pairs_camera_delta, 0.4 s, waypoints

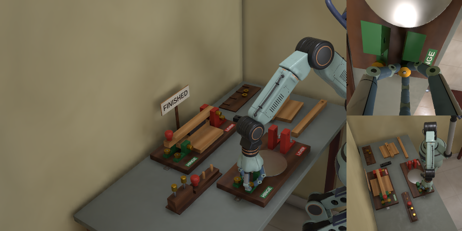R 290 258 1622, 10 85 53, 54 40 -74, 20, tips 0 -17 145, 17 6 146, -14 12 145. Base. Camera 1150, -9 -85 -52

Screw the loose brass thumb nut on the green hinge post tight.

position x=+0 y=-1 z=-1 rotation rx=+0.5 ry=+4.7 rz=+2.8 grip=-15 thumb thumb_x=+0 thumb_y=+21 thumb_z=-12 index index_x=-31 index_y=-8 index_z=-20 middle middle_x=+24 middle_y=-20 middle_z=-19 | base forward=+0 left=+0 turn_left=+0.0
